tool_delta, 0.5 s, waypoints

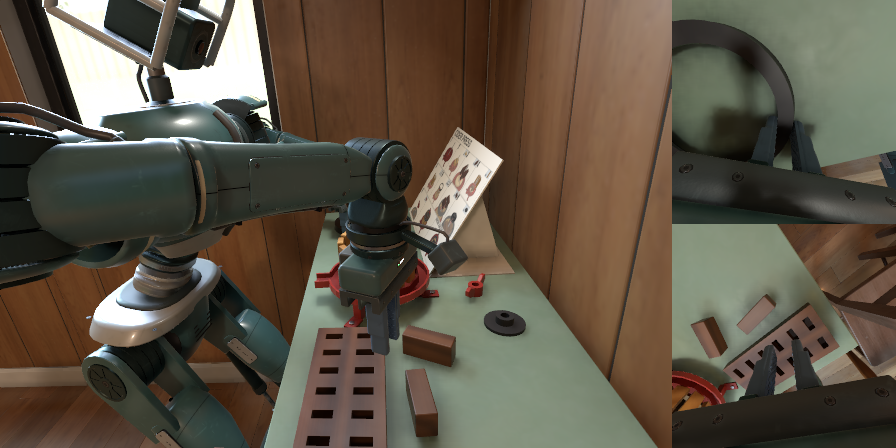R 30 313 396, 0 100 1, -51 1 -86, 20. L -9 461 1083, 0 100 -1, -56 0 -83, 18. Base. Camera 480, -4 38 93, 100 10 0

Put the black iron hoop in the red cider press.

R500500500 L602599391499500521482 B500500500
